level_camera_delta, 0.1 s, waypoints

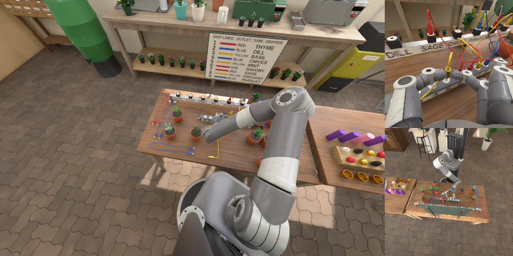R 258 772 522, 57 42 71, 79 -5 -60, 6, tips 0 -17 158, 30 105 172, 0 12 161, -30 92 177. Base. Head 35 61. Camera 858, 0 87 49, 100 0 0

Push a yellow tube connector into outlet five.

R500500500500500500494t500508495i500501499m500488493r500501500 B500500500
